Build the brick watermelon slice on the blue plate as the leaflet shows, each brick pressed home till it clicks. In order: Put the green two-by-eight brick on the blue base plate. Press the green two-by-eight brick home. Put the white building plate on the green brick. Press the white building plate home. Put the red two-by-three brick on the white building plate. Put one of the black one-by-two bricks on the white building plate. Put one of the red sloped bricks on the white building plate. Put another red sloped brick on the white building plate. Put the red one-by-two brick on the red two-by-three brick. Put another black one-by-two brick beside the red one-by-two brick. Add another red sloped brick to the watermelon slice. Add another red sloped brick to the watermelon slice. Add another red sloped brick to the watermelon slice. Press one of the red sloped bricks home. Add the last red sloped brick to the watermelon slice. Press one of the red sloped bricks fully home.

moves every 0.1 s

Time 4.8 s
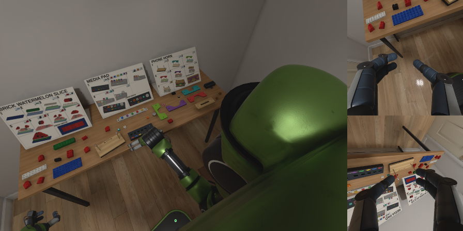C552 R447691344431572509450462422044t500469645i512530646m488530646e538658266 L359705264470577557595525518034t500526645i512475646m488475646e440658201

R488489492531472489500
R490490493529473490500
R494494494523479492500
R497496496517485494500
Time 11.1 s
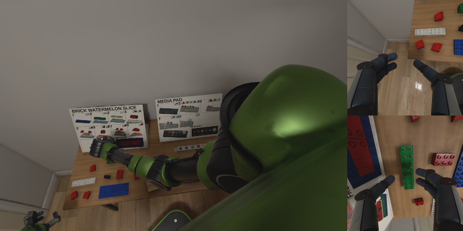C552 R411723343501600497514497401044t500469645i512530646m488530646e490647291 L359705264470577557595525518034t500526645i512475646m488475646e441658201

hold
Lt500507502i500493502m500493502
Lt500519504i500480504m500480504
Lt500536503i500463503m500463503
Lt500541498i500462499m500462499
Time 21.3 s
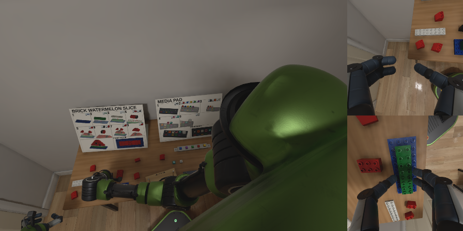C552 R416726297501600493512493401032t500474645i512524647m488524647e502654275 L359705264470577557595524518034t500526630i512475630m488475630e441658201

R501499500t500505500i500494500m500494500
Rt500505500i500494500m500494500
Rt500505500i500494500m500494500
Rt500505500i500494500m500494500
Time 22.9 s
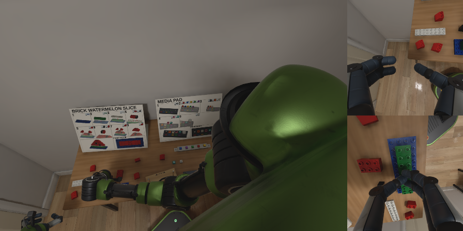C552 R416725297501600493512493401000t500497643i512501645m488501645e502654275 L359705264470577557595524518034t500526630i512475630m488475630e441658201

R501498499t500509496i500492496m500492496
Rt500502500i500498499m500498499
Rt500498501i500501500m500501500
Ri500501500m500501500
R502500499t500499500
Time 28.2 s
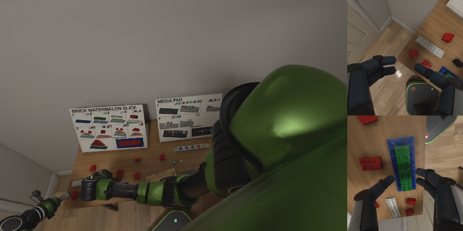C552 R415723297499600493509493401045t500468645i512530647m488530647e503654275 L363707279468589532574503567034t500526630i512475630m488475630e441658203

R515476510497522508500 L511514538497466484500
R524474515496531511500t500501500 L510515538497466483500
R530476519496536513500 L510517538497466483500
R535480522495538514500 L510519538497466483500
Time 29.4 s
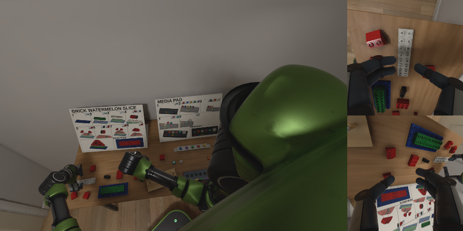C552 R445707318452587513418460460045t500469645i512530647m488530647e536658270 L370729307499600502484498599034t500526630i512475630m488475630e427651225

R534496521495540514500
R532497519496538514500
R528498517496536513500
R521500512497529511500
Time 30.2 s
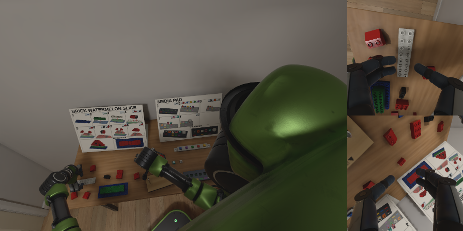C552 R458707327449578538420442512045t500469645i512530647m488530647e546657263 L370730308500600502483498599034t500526630i512475630m488475630e426651225

hold
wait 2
L501501499
L501504498
L501509498
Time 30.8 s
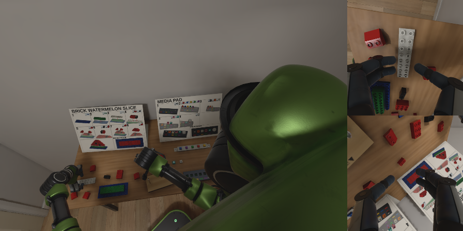C552 R457707327449578537420442512045t500469645i512530647m488530647e546657263 L370731307500600502483498599034t500526630i512475630m488475630e426651225

L500513497
L500516498
L500517498
L501515499
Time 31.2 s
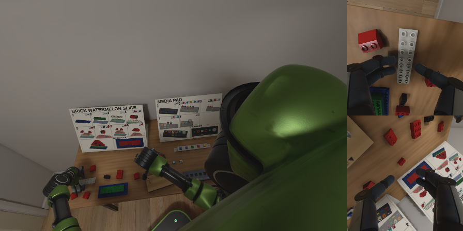C552 R457707327449578537420442512045t500469645i512530647m488530647e546657263 L370736307500600502483498599034t500526630i512475630m488475630e425651226

L501512499
L501508499
hold
hold
hold
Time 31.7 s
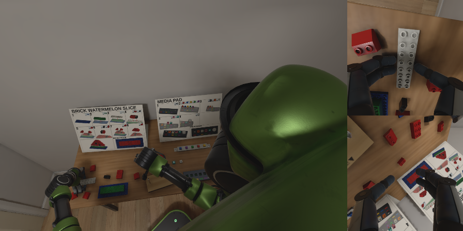C552 R457707327449578537420442512045t500469645i512530647m488530647e546657263 L369739307499600502483498599033t500526629i512475630m488475630e424650228

L501499499t500496500i500504500m500504500
L501498499t500495500i500505500m500505500
hold
L501498499t500500501i500505500m500505500
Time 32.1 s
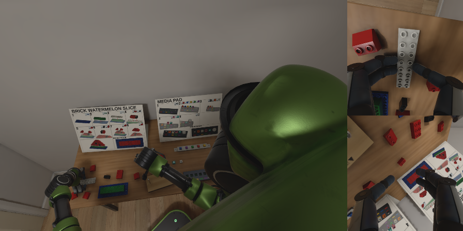C552 R458707327449578537420442512045t500469645i512530647m488530647e546657263 L370738307500600502483498599027t500522630i512478631m488479631e425650227

Lt500499499i500501499m500501499
Lt500496498i500501499m500501499
hold
L500499499i500502500m500502500
hold
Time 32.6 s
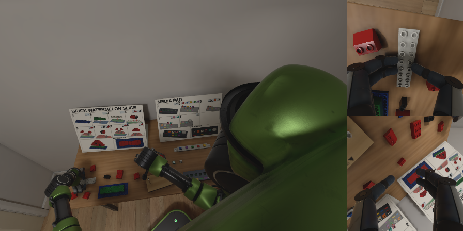C552 R457707327449578537420442512045t500469645i512530647m488530647e546657263 L370738307500600502483498599023t500520628i512480630m488480630e425650227

L500499499
L501498499t500498499i500502499m500502499
Lt500498500i500502499m500502499
L501497499
L500495499
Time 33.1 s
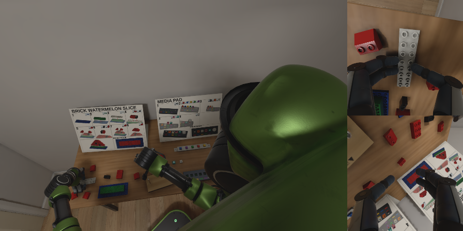C552 R458707327449578537420442512045t500469645i512530647m488530647e546657263 L370738307500600502483498599021t500519629i512481630m488481630e425650227

L501493499t500498499
L501489499t500497499i500502500m500502500
L503481499
L504471499
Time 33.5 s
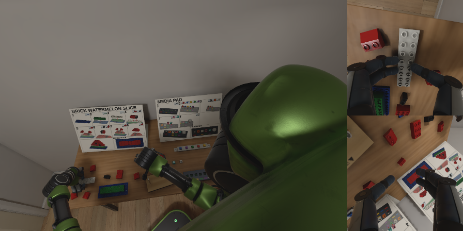C552 R458707326449578537420442512045t500469645i512530647m488530647e546657263 L370734307500600502483498599021t500519629i512480631m488480631e426651226

L511461497i500503499m500503499
L519455495
L530456492500501500500
L540461490
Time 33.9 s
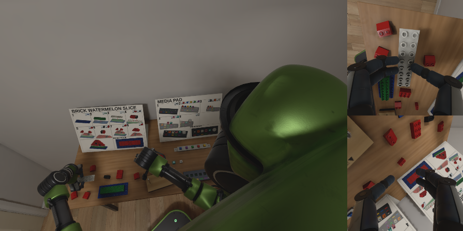C552 R458707326449578537420442512045t500469645i512530647m488530647e546657263 L377720305499600503484497599021t500519629i512481631m488481631e432654220

L549473488500502499500
L554484487
L556496486500502500500
L556505486
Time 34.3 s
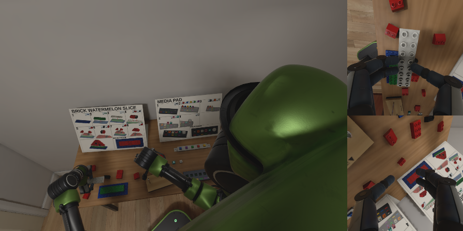C552 R457707327449578537420442512045t500469645i512530647m488530647e546657263 L394715301499600503486497599021t500519629i512481631m488481631e441657210

L554514486500502500500
L551521487
L543526489
L534528491500501499500
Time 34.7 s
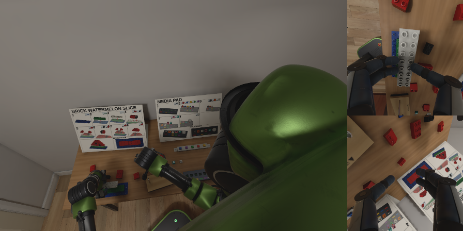C552 R457707327449578537420442512045t500469645i512530647m488530647e545657263 L410721298499600502487497599021t500519629i512481631m488481631e448658201

L523526494
L514523496
L507516498
L504510498
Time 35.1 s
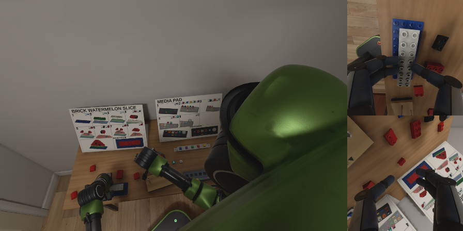C552 R457707327449578537420442512045t500469645i512530647m488530647e545657263 L414729296500600502488498599021t500519629i512481631m488481631e449658199

hold
hold
L500500499
L500500499
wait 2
L500500499501500501500
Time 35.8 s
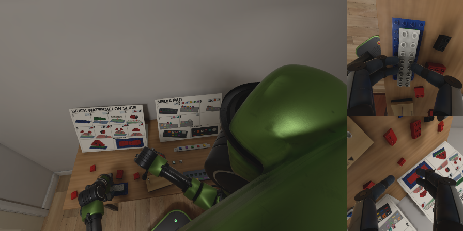C552 R457707327449578537420442512045t500469645i512530647m488530647e545657263 L415730296500600503488498599021t500519629i512481631m488481631e449658199

L499500499502500501500
L499501498
hold
L500502499t500496498
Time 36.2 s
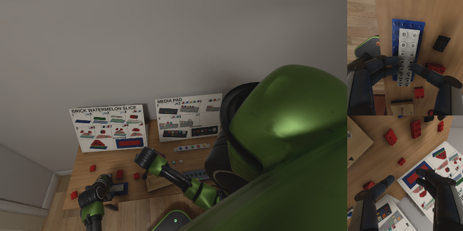C552 R457707327449578537420442512045t500469645i512530647m488530647e545657263 L414730296499600504488496599021t500519629i512481631m488481631e449658198

L501502500
L501504500
L501504499
L501506499
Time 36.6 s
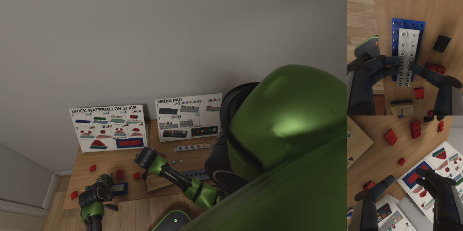C552 R457707327449578537420442512045t500469645i512530647m488530647e545657264 L414731296499600504488496599021t500519629i512480630m488480630e449658198

L501507499
hold
R500500500
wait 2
L500503499t500498499i500502500m500502500
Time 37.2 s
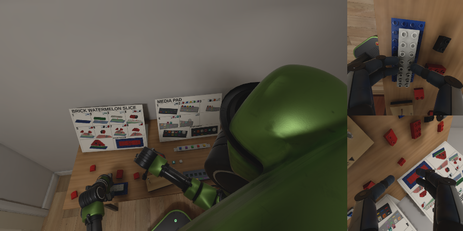C552 R457707327449578537420442512045t500469645i512530647m488530647e545657264 L414731297499600505488495599021t500518628i512480630m488480630e449659199

L500500499t500501500i500501500m500501500
Lt500502500i500499500m500499500
Lt500503500i500497500m500497500
Lt500504500i500495500m500495500
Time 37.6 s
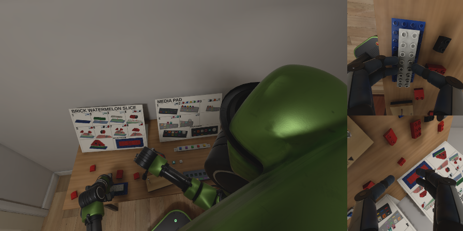C552 R457707327449578537420442512045t500469645i512530647m488530647e545657263 L414731296499600504488496599025t500520628i512479630m488479630e449658198

L501499499i500496500m500496500
L501496499i500498500m500498500
L501493499t500502501
L501489499t500502501
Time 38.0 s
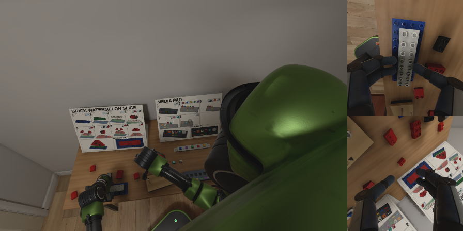C552 R457707327449578537420442512045t500469645i512530647m488530647e545657263 L414730296499600504488496599030t500523628i512476630m488476630e449658198

L500485499i500500501m500500501
L500483499t500502501
L500482499
L501485500
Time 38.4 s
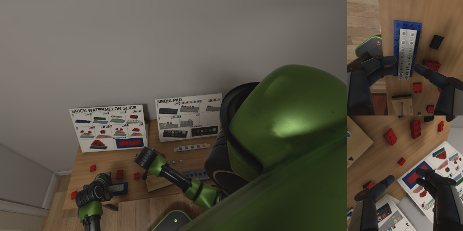C552 R457707327449578537420442512045t500469645i512530647m488530647e545657263 L414724296499600504488496599032t500525629i512476631m488476631e450658197

L501488500
hold
L500496499
hold
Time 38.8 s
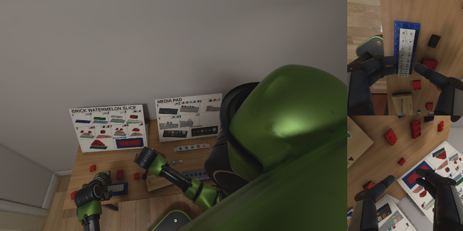C552 R457707327449578537420442512045t500469645i512530647m488530647e545657263 L414722296499600504488496599033t500526629i512476631m488476631e450658197

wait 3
Li500499500m500499500
Lt500507507i500494506m500494506
Lt500522515i500479514m500479514
Lt500539516i500462516m500462516
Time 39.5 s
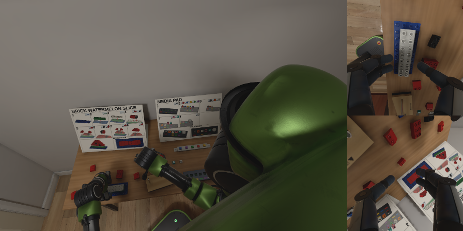C552 R457707327449578537420442512045t500469645i512530647m488530647e545657263 L414722296499600504488496599058t500539640i512463641m488463641e450658197

Lt500539510i500458510m500458510
Lt500526503
hold
Lt500506499i500496499m500496499
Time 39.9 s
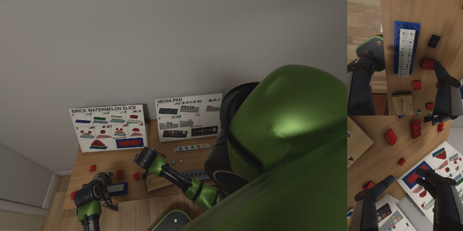C552 R457707327449578537420442512045t500469645i512530647m488530647e545657263 L414722296499600504488496599126t500571646i512427647m488427647e450658197

Lt500504499
Lt500499499i500499499m500499499
Lt500493502i500507502m500507502
Lt500476506i500517505m500517505
Lt500476505i500517505m500517505
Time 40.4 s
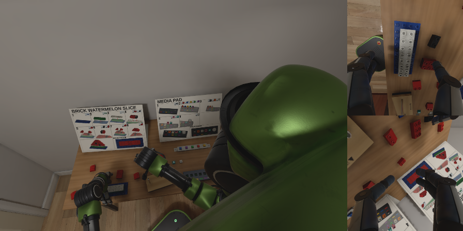C552 R457707327449578537420442512045t500469645i512530647m488530647e545657263 L414722296499600504488496599117t500566648i512432649m488432648e450658197

Lt500476504i500517504m500517504
Lt500475501i500517503m500517503
Lt500476499i500517502m500517502
Lt500478498i500517501m500517501
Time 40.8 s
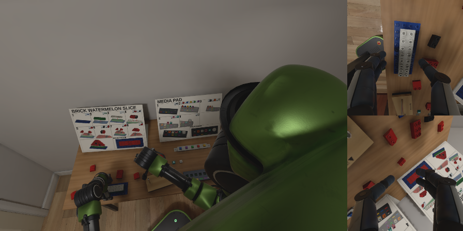C552 R457707327449578537420442512045t500469645i512530647m488530647e545657263 L414722296499600504488496599064t500535652i512453653m488453653e450658197

Lt500483496i500517500m500517500
Lt500488496i500517499m500517499
Lt500491496i500516498m500516498
Li500512498m500512498
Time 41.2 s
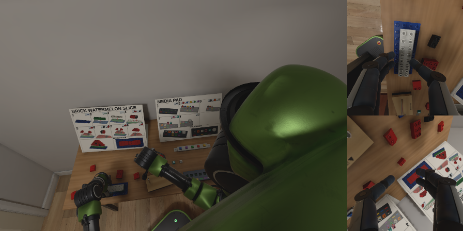C552 R457707327449578537420442512045t500469645i512530647m488530647e545657263 L414722296499600504488496599027t500517647i512473653m488473653e450658197

Li500509497m500509497
Li500506497m500507497
Li500505497m500505497
Lt500494500i500514497m500514497
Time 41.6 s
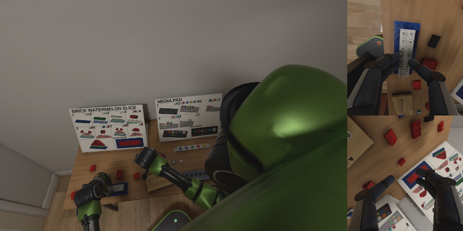C552 R457707327449578537420442512045t500469645i512530647m488530647e545657263 L414722296499600504488496599014t500514646i512483649m488483649e450658197

Li500511498m500512498
L501499500499500500500t500494500i500510498
L501499500498500500500t500498500i500503499m500503499
L500500500497500500500t500493497i500507497m500506497
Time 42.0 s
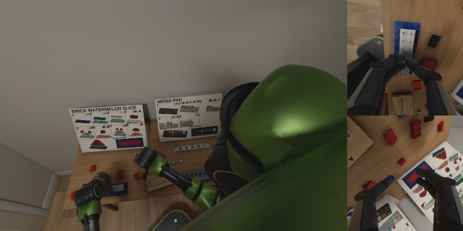C552 R457707327449578537420442512045t500469645i512530647m488530647e545657264 L414722296499600503488497599000t500508646i512494647m488494647e449658198

L500501500496500499500t500486493i500512495m500511495
L500503500495500499500t500480489i500517492m500516492
L500504500495500499500t500484491i500513494
L500504500495500499500t500491496i500507497m500508497
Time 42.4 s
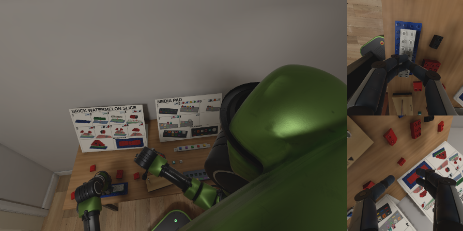C552 R457707327449578537420442512045t500469645i512530647m488530647e545657263 L414723297500600498488502599000t500503643i512498645m488498645e448658200

L501505500495500499500t500498499i500502499m500502499
L501504500t500502501i500499501m500499501
L501503500498500500500i500499500
L501502499
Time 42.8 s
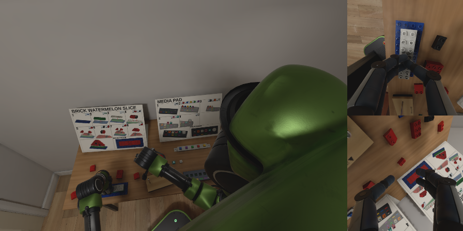C552 R457707327449578537420442512045t500469645i512530647m488530647e545657263 L414725297501600494488506599000t500505644i512497646m488497646e447658203

L500503499
L500506499
L500511499i500501500
L501515498t500493496i500507497m500506497
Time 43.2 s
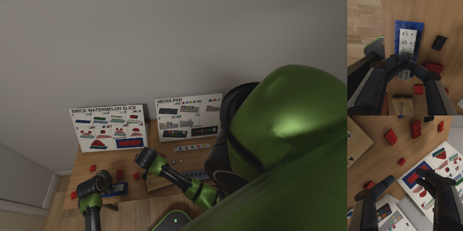C552 R457707327449578537420442512045t500469645i512530647m488530647e545657264 L414726297501600494488506599000t500503643i512496646m488497646e447658204

L501518497t500486492i500513494m500512494
L501521496t500484491i500515492m500515492
L501524496t500487493i500513494m500513494
L501525496t500491496i500509497m500509497
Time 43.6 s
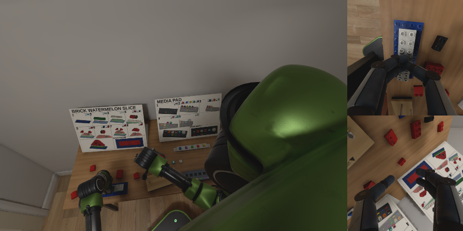C552 R457707327449577538420442512045t500469645i512530647m488530647e544657265 L413727298500600495488505599000t500500641i512500643m488500644e446658205

Lt500495499i500505499m500505499
Lt500499501i500502501m500502501
Lt500501502i500500501m500500501
L501517496498500499500
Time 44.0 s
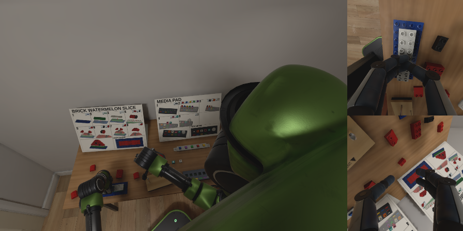C552 R457707327449577538420441511045t500469645i512530647m488530647e544657265 L413728299500600495488505599000t500500641i512499644m488499643e445658206

L501509497t500502502
L501503497
L501497497
L501495497i500501501m500501501
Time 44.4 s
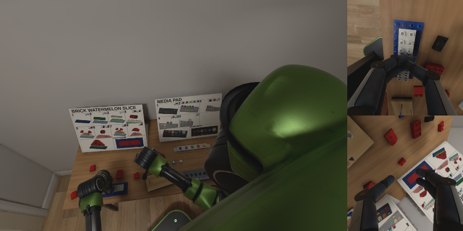C552 R457707327449578537420442512045t500469645i512530647m488530647e545657264 L414727297501600493488507599000t500501642i512498645m488498645e447658204

L501496497t500500501i500502500m500502500
Lt500498500i500503499m500503499
Lt500497499i500504498m500504498
Lt500496498i500505498m500505498
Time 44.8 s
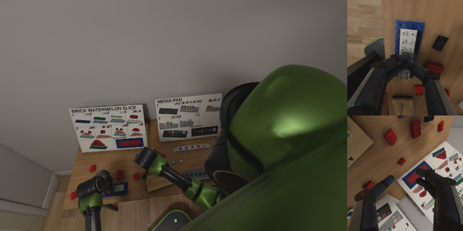C552 R457706327449578537420442512045t500469645i512530647m488530647e545657263 L414726297501600493488507599000t500502644i512497646m488497646e447658203

hold
Lt500495498i500506498m500506498
Li500506497m500506497
hold
Lt500499500i500503499m500503499
Lt500503501i500499500m500499500
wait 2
Lt500501500
hold
Lt500508501i500493501m500493501
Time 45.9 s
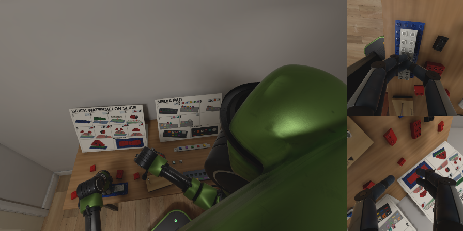C552 R457707327449578537420442512045t500469645i512530647m488530647e545657263 L414726297501600493488507599000t500503643i512497646m488497646e447658203

Lt500518502i500481502m500485501
Lt500523502i500476501m500473501
Lt500525501i500481500
Li500486499
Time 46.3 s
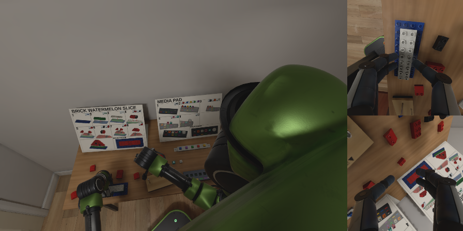C552 R457707327449578537420442512045t500469645i512530647m488530647e545657263 L414726297501600493488507599036t500528645i512475647m488473647e447658203

Lt500508500
hold
hold
L501498499t500499500i500500501
R500499499500501501500 L501496499i500501500
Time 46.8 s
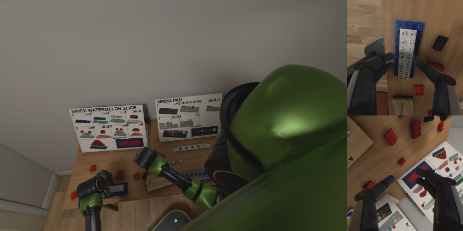C552 R457707327449578537420442512045t500469645i512530647m488530647e545657263 L414726297501600493488507599046t500532645i512469647m488469647e447658203

R500495499498505502500 L501493499i500501500
R498490498497510504500 L500491499
R493486497494520508500 L500490499501499500500
R488486495492529511500 L498489498502499500500
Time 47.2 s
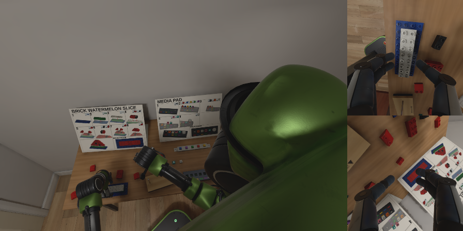C552 R456704326450577540424439521045t500469645i512530647m488530647e545657264 L414723297501600493488507599045t500532645i512470647m488469647e447658203

R483490494489536514500 L494483495504496499500
R480494493488539515500 L487477492507494498500
R478499492488541516500 L478471485510491497500
R477503492488541516500 L469469479513488497500
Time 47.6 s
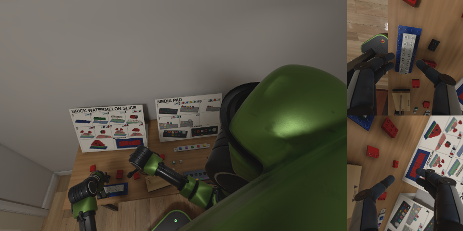C552 R450702325457575551452433557045t500469645i512530647m488530647e542658266 L410717295503600500482500598045t500532645i512470647m488469647e449658199

R476505492488542516500 L461469475515486497500
R476507492487542516500 L457471472516485496500
R475509492487542517500 L454473471516485496500
R476511492487541517500 L453475470516485496500
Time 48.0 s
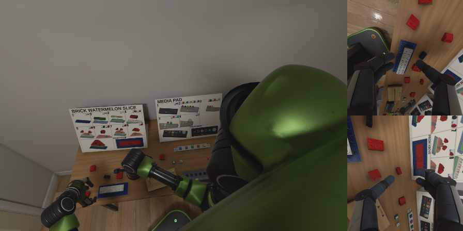C552 R442704323471576559497438579045t500469645i512530647m488530647e537658270 L397707287506598519466484593045t500532645i512470647m488469647e453658193

R475512493488541517500 L452477470516485497500
R476513493488541516500 L452479470516485497500
R476515493488542516500 L453481470516485497500
R476516493488542517500 L453482470516485496500
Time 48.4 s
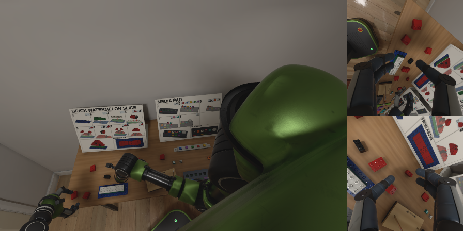C552 R434709321485579559546453575045t500469645i512530647m488530647e532658272 L381700278506592538450470581045t500532645i512470647m488469647e457658192

R476518493488541517500 L454483470516484496500
R476519493488541517500 L455484471516484496500
R477521494487541517500 L459487474516485497500
R478523494488541517500 L465490477515486497500
